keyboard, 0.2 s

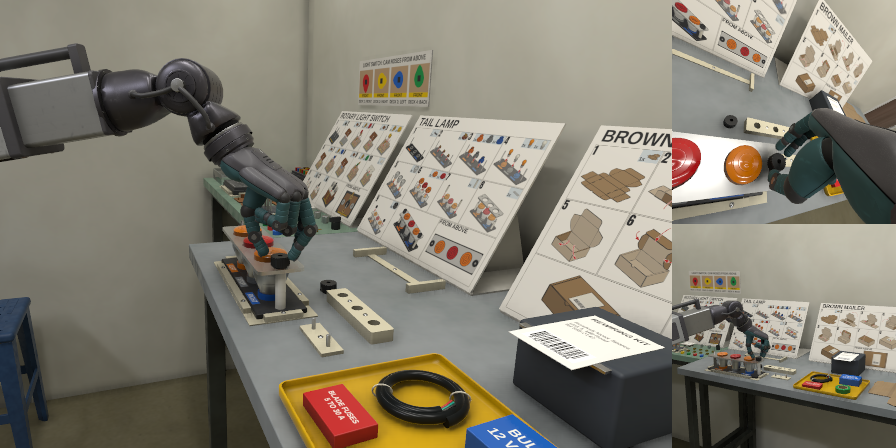R -71 187 648, 0 100 -1, 99 0 -15, 28, tips 15 26 122, 24 69 123, 6 69 123, -8 30 71, -18 31 63. Base. Camera 282, 1 23 97, 100 -3 0

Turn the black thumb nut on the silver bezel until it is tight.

> f2 q23 ring 0 1 3 little -1 1 3
